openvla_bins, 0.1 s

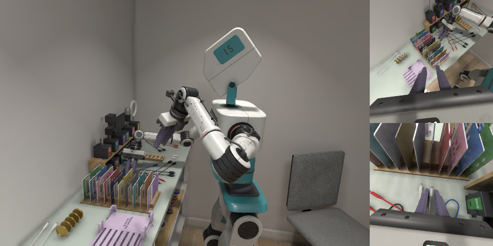R -324 318 1481, -17 94 -30, -98 -11 18, 19. L -100 83 1051, -43 69 59, 68 -18 71, 30. Base. Camera 767, 5 -96 -29

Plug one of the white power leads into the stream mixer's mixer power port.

128 130 129 128 128 128 38 128 128 128 128 128 128 60 128 128 128
